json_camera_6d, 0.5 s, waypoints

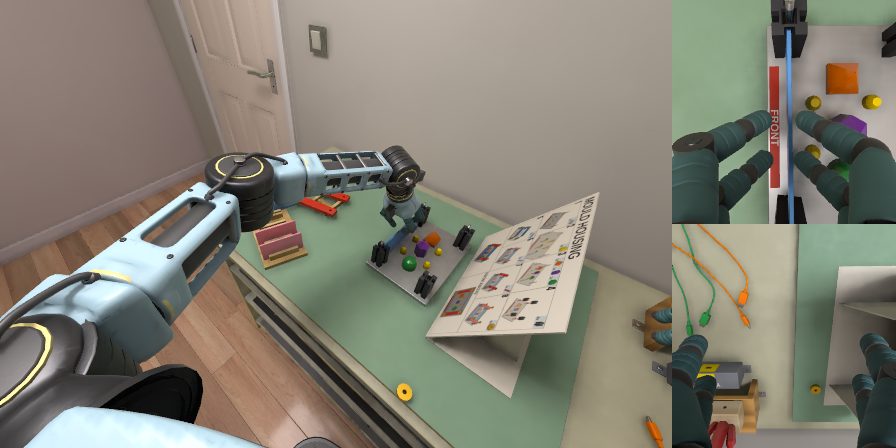R 473 161 308, 0 71 71, -76 -46 46, 112, tips 19 -66 131, 19 66 131, -19 66 131, -19 -66 131. L 180 -6 715, 26 48 84, 71 49 -50, 17, tips 19 16 131, 19 -17 131, -19 -17 131, -19 17 131. Base. Head 27 45. Camera 606, 0 -71 -71
{"right": {"position": [0.473, 0.161, 0.308], "rotation": [-0.651, 0.536, -0.537, -0.759, -0.462, 0.459], "gripper": 0.112, "thumb": [0.019, -0.066, 0.131], "index": [0.019, 0.066, 0.131], "middle": [-0.019, 0.066, 0.131], "ring": [-0.019, -0.066, 0.131]}, "left": {"position": [0.180, -0.006, 0.715], "rotation": [0.654, -0.725, 0.217, 0.712, 0.492, -0.500], "gripper": 0.017, "thumb": [0.019, 0.016, 0.131], "index": [0.019, -0.017, 0.131], "middle": [-0.019, -0.017, 0.131], "ring": [-0.019, 0.017, 0.131]}, "base": [0.000, 0.000, 0.000], "head": [0.466, 0.786]}

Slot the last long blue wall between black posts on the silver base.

{"right": {"position": [0.472, 0.160, 0.308], "rotation": [-0.651, 0.537, -0.536, -0.759, -0.461, 0.460], "gripper": 0.112, "thumb": [0.019, -0.066, 0.131], "index": [0.019, 0.066, 0.131], "middle": [-0.019, 0.066, 0.131], "ring": [-0.019, -0.066, 0.131]}, "left": {"position": [0.072, -0.066, 0.702], "rotation": [0.688, -0.715, 0.126, 0.652, 0.532, -0.541], "gripper": 0.017, "thumb": [0.019, 0.016, 0.131], "index": [0.019, -0.017, 0.131], "middle": [-0.019, -0.017, 0.131], "ring": [-0.019, 0.017, 0.131]}, "base": [0.000, 0.000, 0.000], "head": [0.466, 0.786]}
